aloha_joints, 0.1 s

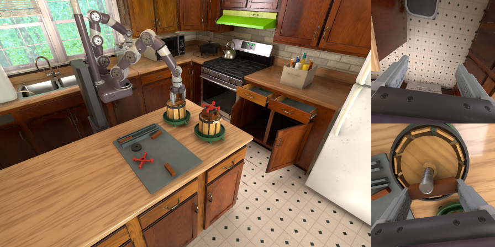R joints 43 45 -8 113 1 31 47, 356 -461 1101, 0 1 -100, 100 -1 0, 89. L joints 0 -2 1 130 1 51 -1, 320 186 1272, 0 -1 -100, 1 100 -1, 94. Torso joints 897. Base. Camera -373 -1528 1777, 49 66 -57, 79 -61 -3
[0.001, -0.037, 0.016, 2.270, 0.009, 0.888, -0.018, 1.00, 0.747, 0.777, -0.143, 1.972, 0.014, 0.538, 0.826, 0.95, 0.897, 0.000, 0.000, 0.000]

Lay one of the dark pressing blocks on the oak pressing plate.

[0.000, -0.037, 0.016, 2.270, 0.009, 0.888, -0.018, 1.00, 0.740, 0.779, -0.137, 1.978, 0.015, 0.524, 0.838, 0.84, 0.897, 0.000, 0.000, 0.000]
